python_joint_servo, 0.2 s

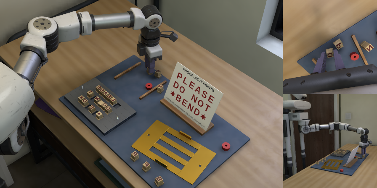R joints -34 94 99 70 83 84 -3, 869 -5 37, -1 0 -100, -53 -85 0, 23. Torso joints 600. Base. Camera -46 -636 1036, 56 41 -72, 59 -81 0
arm.servo_j([-0.595, 1.638, 1.721, 1.220, 1.450, 1.461, -0.059])
arm.gripper.move(0.023)
torso.move(0.600)
base.move(0.000, 0.000, 0.000)

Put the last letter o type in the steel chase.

arm.servo_j([-0.595, 1.632, 1.724, 1.220, 1.455, 1.454, -0.061])
